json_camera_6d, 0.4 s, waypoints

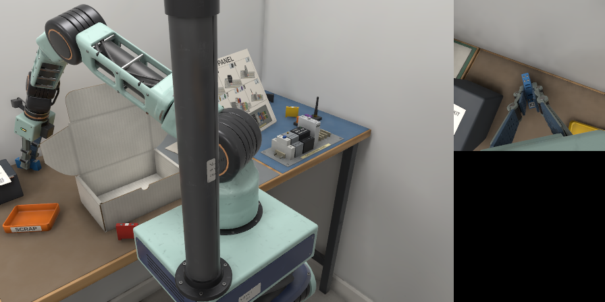R -612 31 1154, -41 74 53, 24 -48 85, 15. Base. Camera 617, 0 -87 -49
{"arm": {"position": [-0.612, 0.031, 1.154], "rotation": [-0.882, -0.470, -0.018, 0.238, -0.478, 0.845], "gripper": 0.015}, "base": [0.000, 0.000, 0.000]}

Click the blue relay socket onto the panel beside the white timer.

{"arm": {"position": [-0.577, -0.020, 1.114], "rotation": [-0.858, -0.507, 0.079, 0.333, -0.433, 0.837], "gripper": 0.007}, "base": [0.000, 0.000, 0.000]}
